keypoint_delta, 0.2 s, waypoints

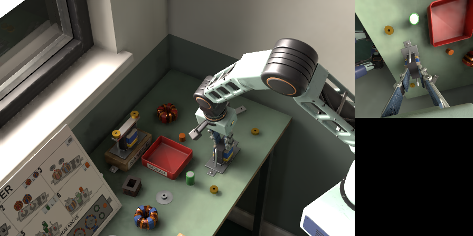R 102 1275 1117, 15 95 25, -85 0 53, 26. Camera 2120, -2 72 69, 100 3 0

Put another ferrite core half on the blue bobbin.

R500501500508499495494500504
